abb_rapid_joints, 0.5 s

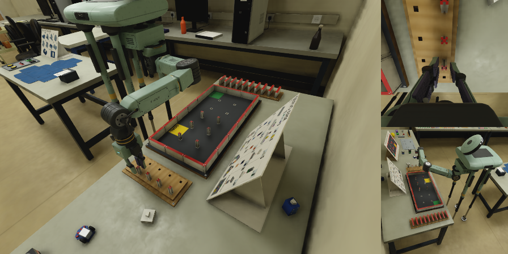R joints 17 99 92 81 80 89 82, 538 -501 824, 0 0 -100, 0 -100 0, 25. Torso joints 595. Base. Camera 1001 -729 1382, -48 60 -64, 82 57 -7
MoveAbsJ [17.4,99.4,92.5,81.1,80.4,89.0,81.9], vmax, fine, tool0;
g_MoveTo 24.9;
Set_torso [594.6];
Set_base [0.0,0.0,0.0];

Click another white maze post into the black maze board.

MoveAbsJ [17.4,98.9,93.0,81.4,80.9,88.4,81.8], vmax, fine, tool0;
g_MoveTo 0.0;
Set_base [0.0,0.1,0.0];
